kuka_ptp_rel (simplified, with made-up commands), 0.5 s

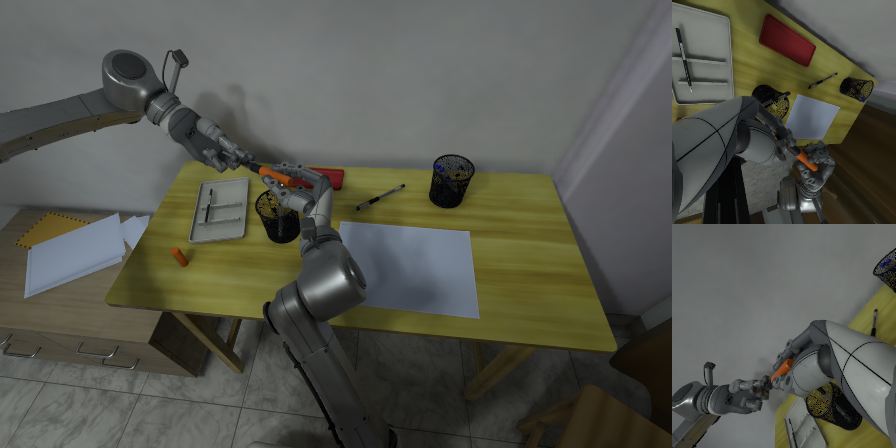R joints 10 9 -33 120 -13 -37 118, 605 -5 227, 45 89 2, 89 -45 -7, 6, tips 16 36 135, 26 58 134, 6 60 133, -12 46 60. L joints 68 49 -72 67 -42 72 -109, 641 70 234, -47 -88 -5, -24 7 97, 0, tips 20 -58 129, 28 -60 136, 5 -41 126, -11 -47 60. Torso joints 652. Base. Camera 199 -199 627, 61 14 -78, 16 -99 -6

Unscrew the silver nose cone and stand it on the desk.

R: GRIP(0.0)
R: SET_thumb({thumb_x -0.7, thumb_y -3.2, thumb_z 4.6})
R: SET_middle({middle_x 0.1, middle_y 1.4, middle_z 1.3})
L: PTP_REL {A1 -0.07, A2 0.05, A3 0.04, A4 0.00, A5 0.10, A6 0.03, A7 0.11}
L: SET_thumb({thumb_x -1.4, thumb_y 10.6, thumb_z 8.6})
L: SET_index({index_x 2.0, index_y -5.2, index_z 4.6})
L: SET_middle({middle_x 0.1, middle_y -4.7, middle_z 2.9})
L: SET_ring({ring_x 0.0, ring_y 0.0, ring_z -1.3})
